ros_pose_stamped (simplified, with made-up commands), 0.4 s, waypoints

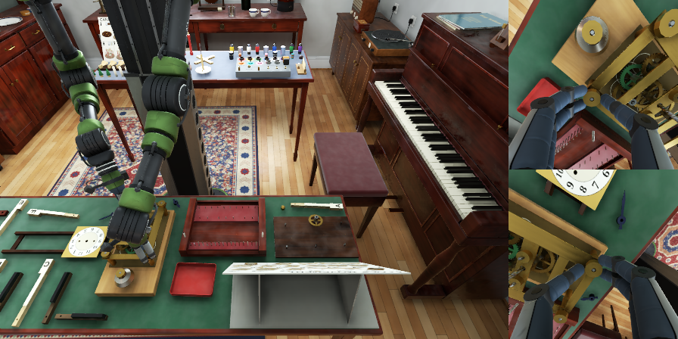R 392 -55 906, 0 0 -100, -82 -58 0, 20, tips 0 -22 145, 12 16 147, -12 16 147. L 580 67 907, 1 0 -100, -80 -61 0, 18, tips 0 18 146, 12 -17 147, -12 -17 147. Base. Camera 980 401 1655, -71 0 -71, 1 100 -1
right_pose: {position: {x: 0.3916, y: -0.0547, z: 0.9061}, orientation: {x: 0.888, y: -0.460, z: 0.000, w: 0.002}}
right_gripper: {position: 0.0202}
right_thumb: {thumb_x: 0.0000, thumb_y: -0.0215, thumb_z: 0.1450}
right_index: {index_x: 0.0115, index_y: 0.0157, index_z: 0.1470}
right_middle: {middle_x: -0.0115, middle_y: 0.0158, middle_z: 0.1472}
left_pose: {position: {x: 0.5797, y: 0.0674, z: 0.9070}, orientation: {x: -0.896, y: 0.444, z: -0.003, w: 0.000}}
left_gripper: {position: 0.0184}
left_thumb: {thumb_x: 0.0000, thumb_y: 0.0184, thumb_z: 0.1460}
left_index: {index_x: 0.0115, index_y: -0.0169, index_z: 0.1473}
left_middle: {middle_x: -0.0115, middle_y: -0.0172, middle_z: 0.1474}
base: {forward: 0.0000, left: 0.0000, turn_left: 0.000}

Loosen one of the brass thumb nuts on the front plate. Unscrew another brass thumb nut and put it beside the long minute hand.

right_pose: {position: {x: 0.3911, y: -0.0533, z: 0.9060}, orientation: {x: 0.958, y: -0.287, z: 0.000, w: 0.000}}
right_gripper: {position: 0.0012}
right_thumb: {thumb_x: 0.0000, thumb_y: -0.0135, thumb_z: 0.1428}
right_index: {index_x: 0.0115, index_y: 0.0088, index_z: 0.1445}
right_middle: {middle_x: -0.0115, middle_y: 0.0081, middle_z: 0.1443}
left_pose: {position: {x: 0.5802, y: 0.0670, z: 0.9070}, orientation: {x: -0.965, y: 0.263, z: -0.002, w: 0.001}}
left_gripper: {position: 0.0004}
left_thumb: {thumb_x: 0.0000, thumb_y: 0.0087, thumb_z: 0.1423}
left_index: {index_x: 0.0115, index_y: -0.0087, index_z: 0.1440}
left_middle: {middle_x: -0.0115, middle_y: -0.0090, middle_z: 0.1437}
base: {forward: 0.0000, left: 0.0001, turn_left: 0.000}
